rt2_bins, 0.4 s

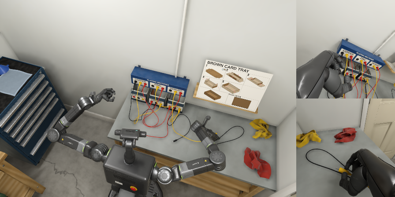R 518 -492 84, 53 -30 -79, -50 -87 0, 2, tips 19 34 107, 18 57 109, 7 45 63, -10 43 56, -22 42 51. L 426 259 372, 30 -85 -42, -94 -34 0, 10, tips 17 -29 106, 18 -65 108, 6 -43 74, -10 -40 66, -21 -39 59. Base. Camera -367 -270 1602, 56 20 -81, 33 -95 -1

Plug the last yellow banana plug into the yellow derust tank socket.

0 117 150 157 126 124 152 255 129 133 124 130 123 124 128 128 128 128 128 128 128 128 128 128 128 128 128 128 128 230 128 128 128 128 128 128 128 128 128 128 128 128 128 128 128 128 128 128
